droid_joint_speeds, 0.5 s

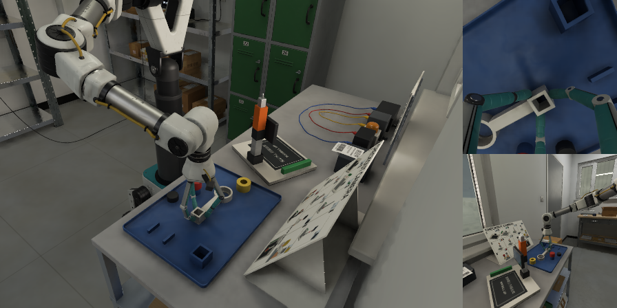R joints 68 56 -89 73 -98 69 -16, 554 -366 769, 0 0 -100, -82 -57 0, 32, tips 0 -22 199, 19 11 199, -20 13 199. Torso joints 398. Base. Camera 995 -804 1407, -50 65 -56, 77 64 6

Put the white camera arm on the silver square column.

[0.28, 0.13, 0.00, 0.25, 0.07, 0.28, 0.25, 0.90, 0.000, 0.006, -0.002, -0.007, -0.004, -0.002, 0.005, -0.004, -0.002, -0.002, 0.000, 0.000, 0.000]
